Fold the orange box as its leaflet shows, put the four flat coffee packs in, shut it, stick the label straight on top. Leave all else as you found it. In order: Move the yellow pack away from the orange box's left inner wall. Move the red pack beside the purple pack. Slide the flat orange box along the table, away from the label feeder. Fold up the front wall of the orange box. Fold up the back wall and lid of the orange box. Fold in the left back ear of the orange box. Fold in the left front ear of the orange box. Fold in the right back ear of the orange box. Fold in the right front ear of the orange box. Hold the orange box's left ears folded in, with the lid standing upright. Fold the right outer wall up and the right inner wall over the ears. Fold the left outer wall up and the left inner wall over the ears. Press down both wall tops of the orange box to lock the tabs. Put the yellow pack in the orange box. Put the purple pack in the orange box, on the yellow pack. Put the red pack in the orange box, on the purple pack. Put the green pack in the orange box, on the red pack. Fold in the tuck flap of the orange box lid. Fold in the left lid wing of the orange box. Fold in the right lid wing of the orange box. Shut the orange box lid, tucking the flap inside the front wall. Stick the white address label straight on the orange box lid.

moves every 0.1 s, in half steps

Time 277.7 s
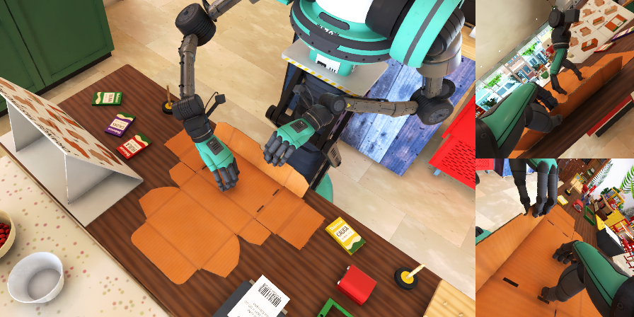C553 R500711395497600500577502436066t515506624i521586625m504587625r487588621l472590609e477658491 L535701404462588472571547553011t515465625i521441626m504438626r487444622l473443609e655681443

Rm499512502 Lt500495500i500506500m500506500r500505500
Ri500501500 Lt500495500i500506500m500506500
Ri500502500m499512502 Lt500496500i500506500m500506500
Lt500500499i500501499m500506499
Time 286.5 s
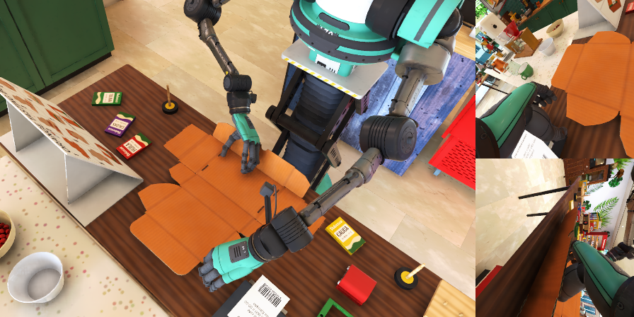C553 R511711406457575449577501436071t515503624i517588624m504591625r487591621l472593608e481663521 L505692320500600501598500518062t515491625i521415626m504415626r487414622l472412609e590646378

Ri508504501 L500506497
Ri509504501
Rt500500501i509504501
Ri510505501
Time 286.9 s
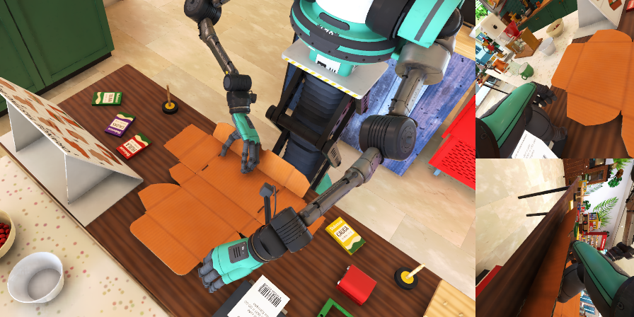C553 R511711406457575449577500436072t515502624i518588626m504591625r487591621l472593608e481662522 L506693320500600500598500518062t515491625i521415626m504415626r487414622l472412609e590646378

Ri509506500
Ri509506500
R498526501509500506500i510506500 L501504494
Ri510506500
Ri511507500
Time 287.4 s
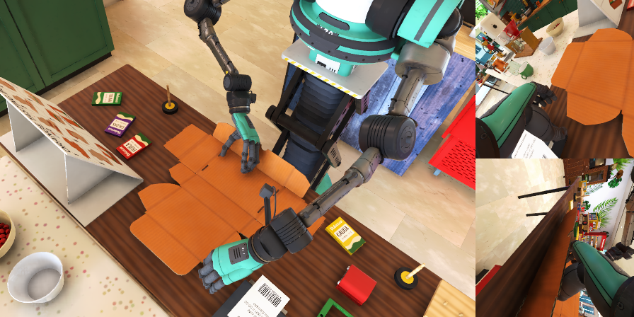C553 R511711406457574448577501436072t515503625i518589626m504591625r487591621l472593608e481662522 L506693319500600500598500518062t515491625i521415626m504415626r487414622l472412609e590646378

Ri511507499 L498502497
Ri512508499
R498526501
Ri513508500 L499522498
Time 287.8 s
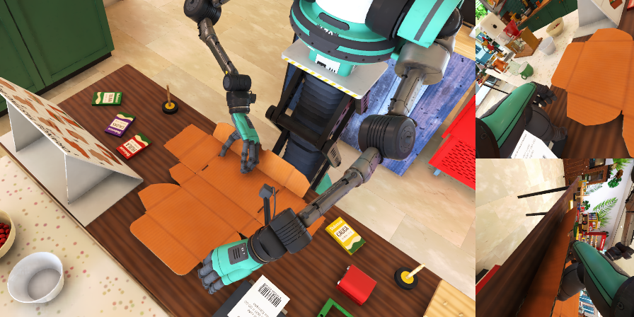C553 R511710405457574448577500436072t515503625i520589625m504591625r487591621l472593608e481662522 L505694319500600500598500518062t515491625i521415626m504415626r487414622l472412609e590646378

L498552501
L503566510500502500500
R500528503i513508499 L511558517
Ri513509499 L519518521500506500500
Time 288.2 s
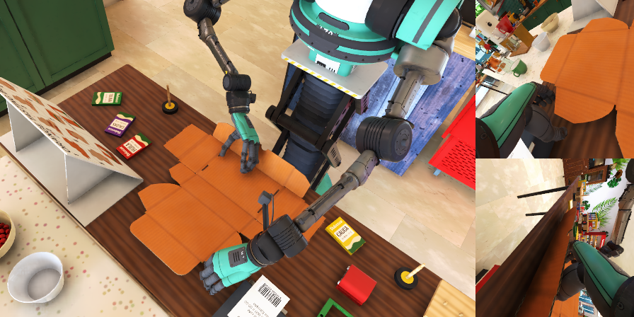C553 R511710405457574448577500436072t515503625i521589626m504591625r487591621l472593608e481662522 L507705322500600499599500517062t515491625i521415626m504415626r487414622l472412609e591650380

L524474522500510500500
L523440520500514500500
L525432519503514500500
L526434521504524499500
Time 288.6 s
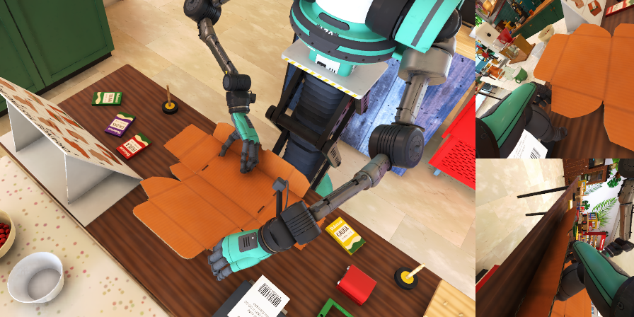C553 R511710405457574448577500436072t515503625i521589626m504591625r487591621l472593608e481662522 L511695326499600499600501509063t515491625i520412625m504415626r487414622l472412609e599654379

Ri513510498 L531438524502534499500
L535442526502544499500i502504500
L539446528502550499500
Ri513510499 L540450532502554499500i502504500
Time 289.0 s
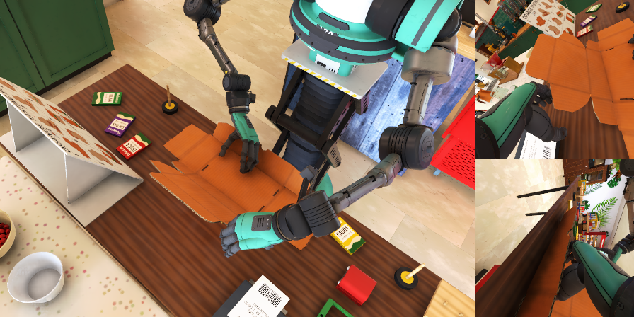C553 R511710405457574448577500436073t515503625i521590625m504591625r487591621l472593608e481662522 L518681332499600499598501478062t515492625i521414625m504415626r487414622l472412609e603652376

L540458535502558499500
L541466537502560499500
L539474538503560498500t500501500i501504501m500501500r500501500l500501500
L518498539510544493500i500502501r500503500l500504500
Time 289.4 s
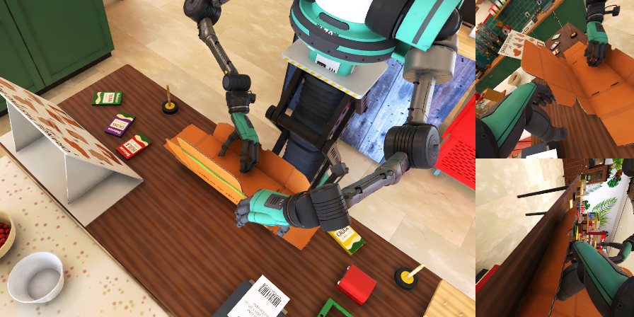C553 R511710405457574448577500436073t515503625i521590625m504591625r487591621l472593608e481662522 L526674341500600500581500441061t515492625i521417626m504415626r487415622l472413609e605649374

L485526539519524485500t501491499i500505500m500503499r500506500l500507500
L459544542522510483500t501480498i499509499m500505499l500505500
L452546542518506484500t502470495i500515498m500509499r500505500l500504500
Ri513511499 L453544544511504489500t502473494i500516497m500511499r500504500l500503500
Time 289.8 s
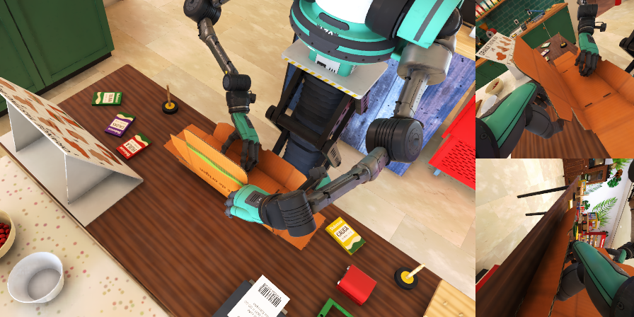C553 R511710405457574448577500436073t515503625i521590625m504591625r487591621l472593608e481662522 L519682350511599513576500435028t516469622i521430625m504422625r487421622l472419609e594647376

L455540547508500494500t502479494i500515497m500513499r500506500l500506500
L456538548505500496500t498515504i500495502m500503501
L455538547505500496500t498518505i500493502r500501500l500500499
L461536545503500498500t498517505i500493502m500500501r500504500l500504500
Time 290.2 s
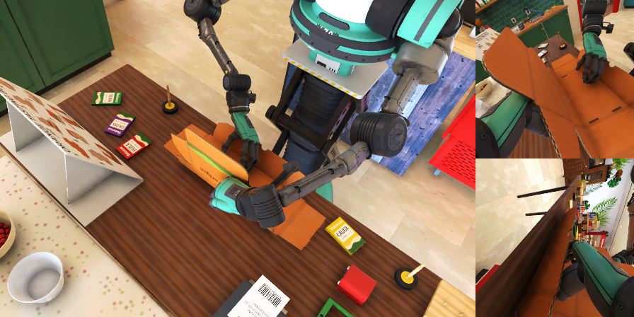C553 R511710405457574448577500436073t515503625i521590626m504591625r487591621l472593608e481662522 L510690360515597517576500435030t515474624i521430625m504428625r487426622l472424609e586647381

L470530543i500500501m500501500r500502500l500501500
Ri513511498 L479526541500500500500t500499500i500503500m500505500r500506500l500506500
L482522542502500499500t501489498i500505499m500503499r500507500l500507500
Ri513511498 L483522543t502475493i500511497m500506498e504518512
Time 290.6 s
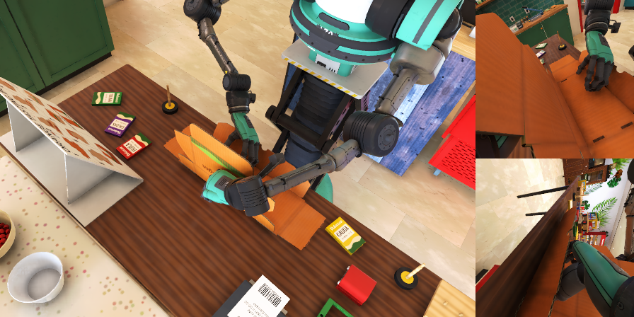C553 R511710405457574448577500436073t515503625i521590626m504591625r487591621l472593608e481662522 L506695369516597518576500435021t515470623i520436624m504432625r487433622l472431609e584651385

L484520545498500501500t504466487i500515495m501508497r500505500l500505500
Ri512512498 L488520547496500505500t503473488i500512496m501508498r500503500l500503500
L493516550492500509500t502485493i500507498m500507499
L506516548487500513500t501492497i500506498m500503500
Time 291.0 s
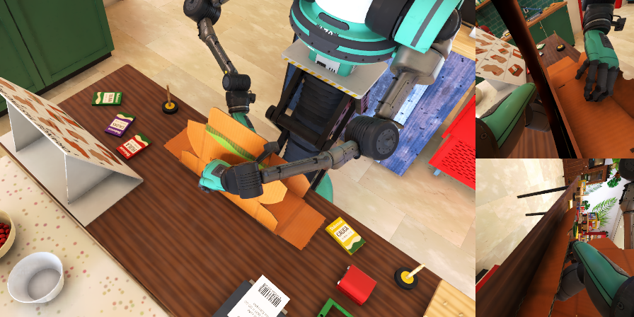C553 R511710405457574448577500436073t515503625i521590625m504591625r487591621l472593608e481662522 L503698379512598513576500435000t516451618i520443623m504442622r487437622l472435609e588657387

L520518545482500516500t502493498i500507498m500502500
L522516531485500514500t499518507i500495503m500496503
L513510517t499517506
hold
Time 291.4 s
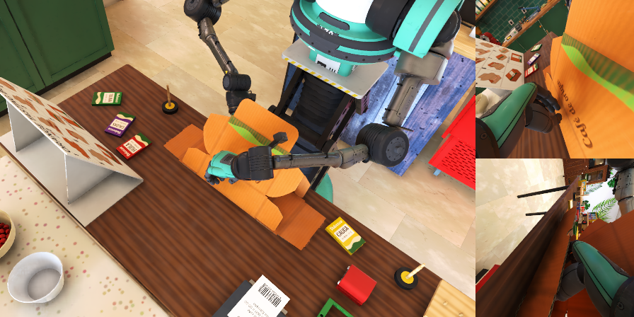C553 R511710405457574448577500436073t515503625i521590625m504591625r487591621l472593608e481662522 L506700384504600505576500435010t515465624i520442624m504439625r487437622l472435609e597665389

Lt500506501i501494502
Ri513512498 Li501494501
L501498484503500498500t500502500i501492502m500498500r500499500l500499500
L500486450511500489500i501491502
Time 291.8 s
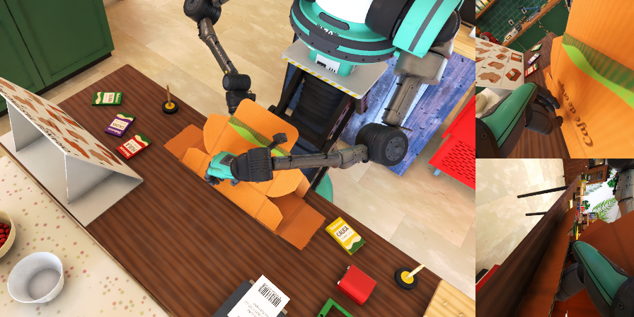C553 R510710405457574448577500436073t515503625i521591625m504591625r487591621l472593608e481662522 L506700383506600506576500435017t515469624i521437626m504437625r487436622l472434609e597665388

L503478415518500484500t500503500i501490501m500497500r500497500l500497500
L516480399519500485500t500504500i501493500m500497500r500497500l500497500
Ri512512498 L533488399513498490500m500497500
L549496400508494494500t500505500i500495499m500495500r500495500l500495500
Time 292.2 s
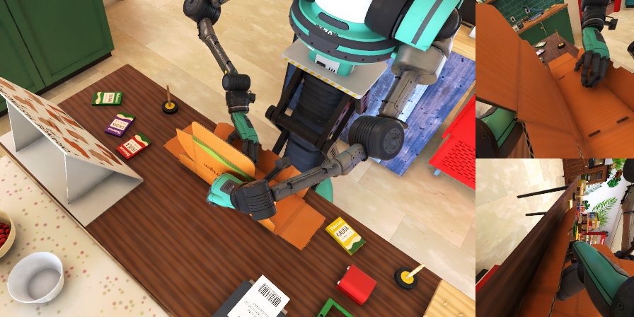C553 R510710406457574448577500436073t515503625i521591625m504591625r487591621l472593608e481662522 L510696364515597518577500436027t515473624i522428626m504434625r487433622l472431609e588653383

L557502403505490496500i500497499r500496500l500496500
L562508407504484495500t500507500i499496499m500494500r500493500l500493500
L565508410504478495500t500504500i499501500m500496500r500497500l500497500
Ri512511499 L570506414505468496500t500507500i499498500m500493500r500493500l500493500
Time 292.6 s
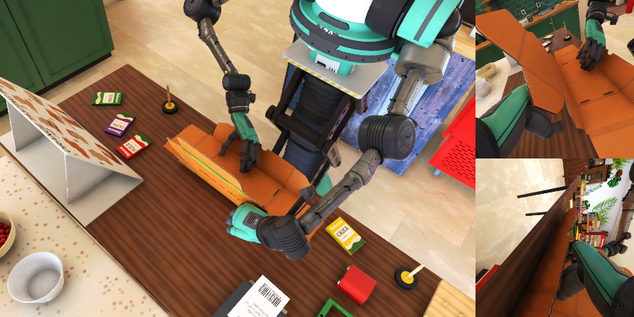C553 R510710406457574448577500436073t515503625i521591625m504591625r487591621l472593608e481662522 L523697346515596523584500446037t514479624i521425625m504427625r487427622l472425609e590647378

L573504421506456498500t500504500i500499500m500496500r500497500l501497500
L579502435508442497500t501507500i500495500m500494500r500494500l501494500
L575500453512432499500t501503500i500498500m500498500r500498500l500498500
L564500481516428501500t500503500i500498500m500497500r500497500l500497500e625564515
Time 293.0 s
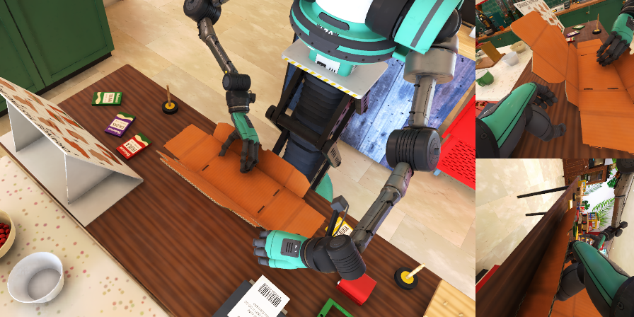C553 R511710405457574448577500436073t515503625i521590626m504591625r487591621l472593608e481662522 L537696336504594533599501485048t515485624i521422625m504422625r487421622l473419609e608654376

Ri512512498 L549498505522426503500t500501500m500499500r500499500l500499500
L540496522525426503500m499500500
Ri512512497 L539496528526426505500t500499500i500501500m500501500r500501500l500501500
L539496531526428505500
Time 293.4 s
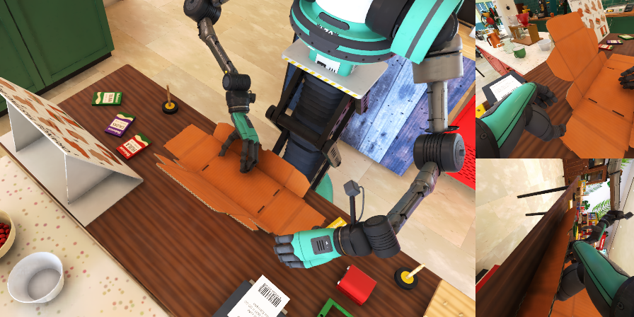C553 R510710405457574448577500436073t515503625i521591625m504591625r487591621l472593608e481662522 L545695341481588544593502536049t515485624i521422625m504421625r487421622l473419609e632665384

L535496529525436506500
L521498517515462503500m500501500
L506502505507486502500
L498502497
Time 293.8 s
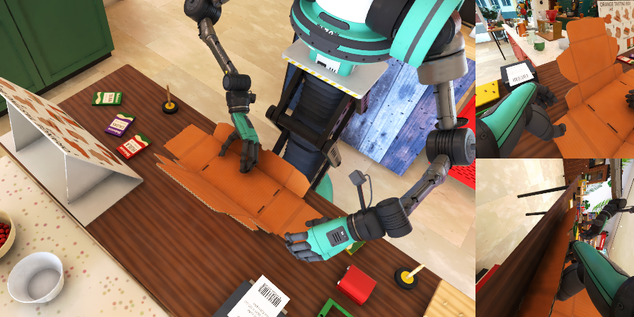C553 R510710405457574448577500436073t515503625i521591625m504591625r487591621l472593608e481662522 L548694345468583546582501557047t515485624i521422625m504422625r487422622l473419609e644669392

hold
Ri512511499
hold
L496508498500496500500
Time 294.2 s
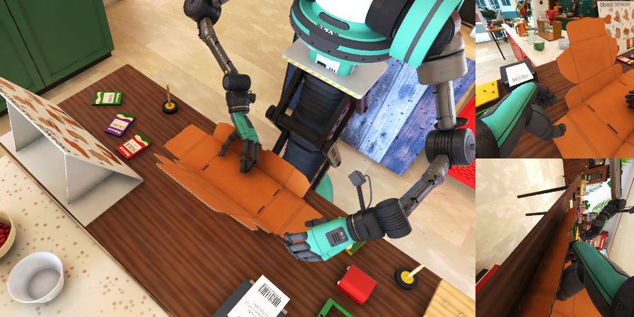C553 R511710405457574448577500436073t515503625i521591625m504591625r487591621l472593608e481662522 L548694344468583546582501557047t515485624i521422625m504422625r487422622l473419609e644669392

L479522499500480500500
L461536502502466499500
L450542508502462499500
L447540516501468502500
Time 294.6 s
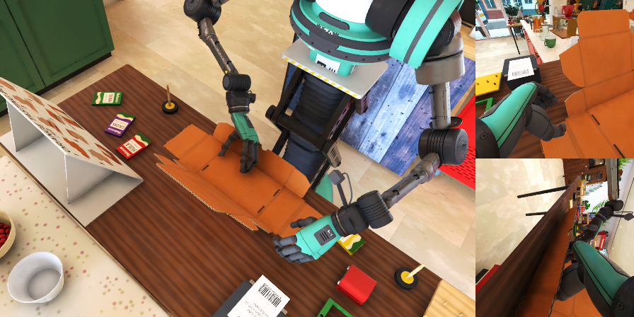C553 R511710405457574448577500436073t515503625i521591625m504591625r487591621l472593608e481662522 L540700345459583539568500573047t515485624i521422625m504422625r487422622l472419609e642673395

L445534530502482503500
L455526540504494505500
L487516543
L520508540
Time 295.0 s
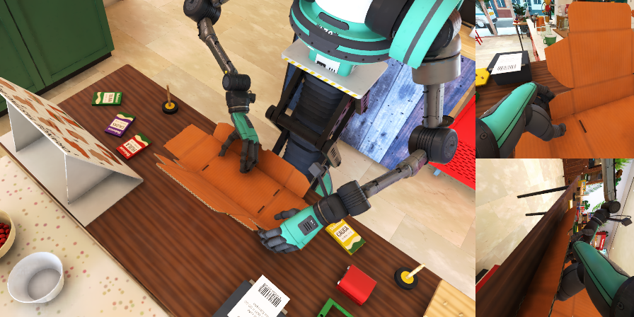C553 R510710405457574448577500436073t515503625i521591625m504591625r487591621l472593608e481662522 L534705354455581538565500576047t515485624i521422625m504422625r487422622l473419609e640677401

L534502542499500498500
L530502545498500497500
L519502551494500492500
L506502554490500487500
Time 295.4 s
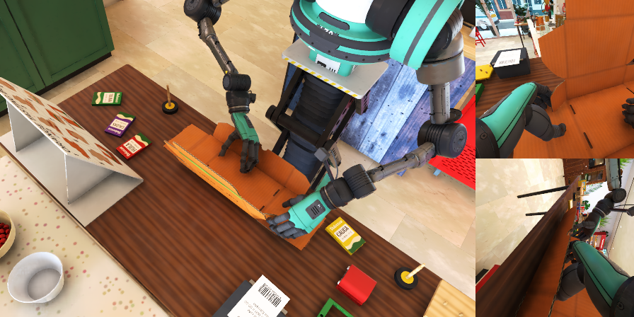C553 R511710405457574448577500436073t515503625i521591625m504591625r487591621l472593608e481662522 L539705363458584534564501577048t515485624i521420625m504422625r487422622l472419609e648677406

L489502554485502481500i500503500
L472502552483502478500
L459502542482502476500i500503500
L450500533483500478500t500503500i501499500m500497500r500497500l500497500
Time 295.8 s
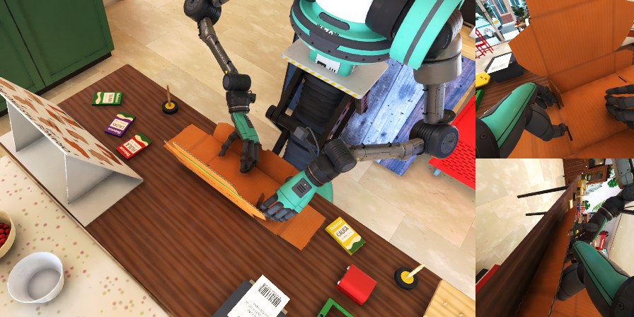C553 R511710405457574448577500436073t515503625i521591625m504591625r487591621l472593608e481662522 L535705372469592525564500577047t515485624i521422625m504422625r487422622l472419609e644680408

L443496521485500481500
L441492512488502484500t500503500i501496500m500496500r500497500l500497500
L442488499490502487500t500507500i501490500m500492500r500493500l500493500
L450488493491502489500t500509500i500486500m500491500r500491500l501495500
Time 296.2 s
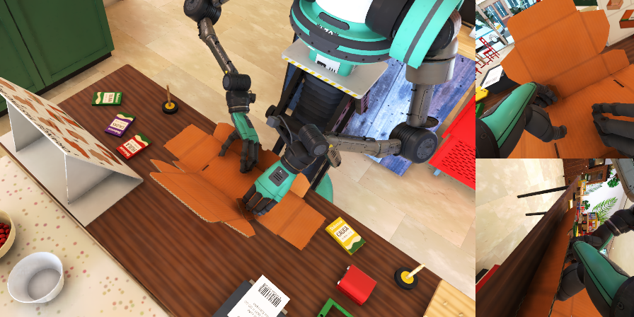C553 R511710405457574448577500436073t515503625i521591625m504591625r487591621l472593608e481662522 L523704375481597516564500577059t515490624i522417625m504415625r487415622l472412609e629682405

L470492493i500486500
Li500490500l500498499
Li500494499
L502500496i500498499
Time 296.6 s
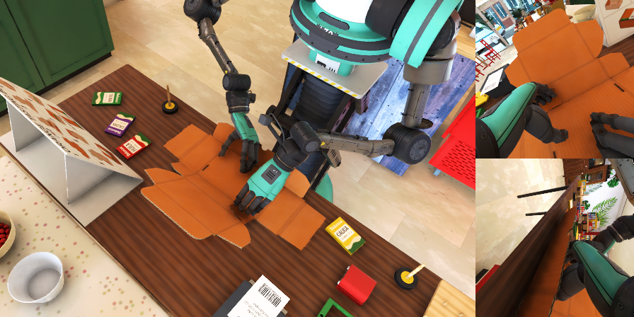C553 R511710405457574448577500436073t515503625i521591625m504591625r487591621l472593608e481662522 L520703375483597515565500576073t515496624i521406625m504411625r487410622l473412609e624681404

hold
Ri512511498 Li500501500
L499502496i500502500l499496499
Li500503500
